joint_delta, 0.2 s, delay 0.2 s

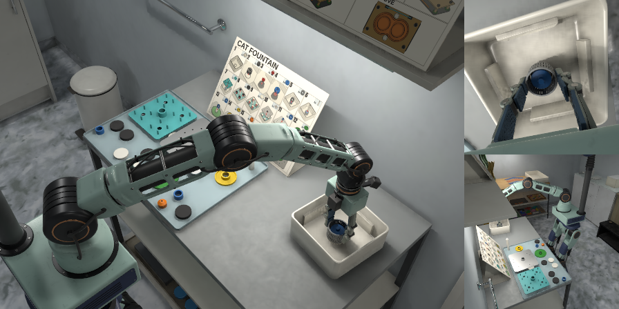R joints 28 67 5 56 -6 57 -15, 626 -283 59, 1 0 -100, -13 -99 0, 56. Torso joints 415. Base. Camera -137 -694 1205, 46 52 -72, 74 -67 -1

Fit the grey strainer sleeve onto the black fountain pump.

R499510499498500491500490 B500500500
